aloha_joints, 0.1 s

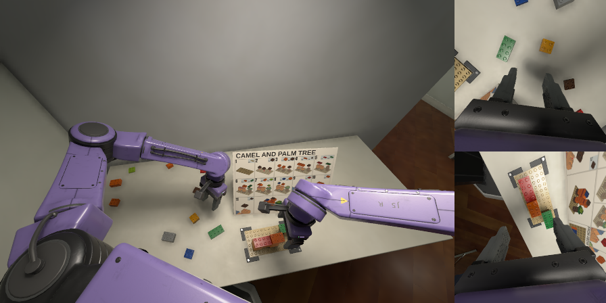R joints 113 33 58 129 73 76 -42, 342 -83 972, -1 -1 -100, 94 35 -1, 80. L joints 88 48 65 112 -63 -92 68, 380 199 876, -25 10 -96, 38 93 -1, 48. Torso joints 825. Base. Camera 123 28 1537, 61 23 -76, 35 -93 0
[1.539, 0.839, 1.127, 1.947, -1.103, -1.604, 1.183, 0.51, 1.971, 0.576, 1.020, 2.252, 1.278, 1.324, -0.738, 0.85, 0.825, 0.000, 0.000, 0.000]

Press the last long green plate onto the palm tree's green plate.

[1.547, 1.072, 1.105, 1.976, -1.196, -1.535, 1.125, 0.51, 1.845, 0.399, 1.066, 2.150, 1.213, 1.300, -0.389, 0.85, 0.824, 0.000, 0.000, 0.000]
